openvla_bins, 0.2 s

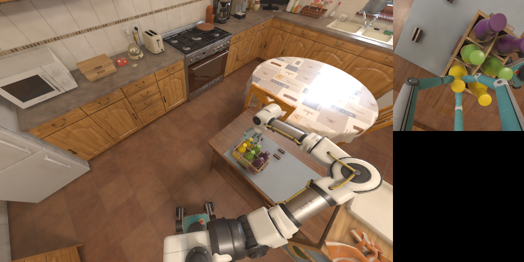R 378 64 918, -1 55 84, -75 55 -37, 18, tips 0 -16 198, 13 8 198, -13 8 198. Base. Camera 980, -1 -54 -84

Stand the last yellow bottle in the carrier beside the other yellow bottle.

128 129 129 128 128 128 35 128 127 128 129 129 129 127 128 129 128 128 128
